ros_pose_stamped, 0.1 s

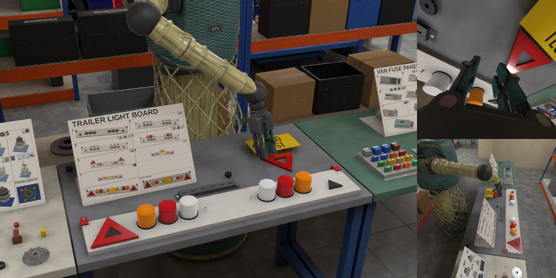R 711 7 94, 25 13 -96, -32 95 5, 36. Base. Camera 2150 -791 1058, -81 32 -49, 36 93 1
pose: {position: {x: 0.7111, y: 0.0067, z: 0.0939}, orientation: {x: -0.155, y: 0.978, z: 0.046, w: 0.133}}
gripper: {position: 0.0364}
base: {forward: 0.0000, left: 0.0000, turn_left: 0.000}

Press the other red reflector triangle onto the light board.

pose: {position: {x: 0.6967, y: 0.0533, z: 0.0757}, orientation: {x: -0.216, y: 0.964, z: 0.044, w: 0.146}}
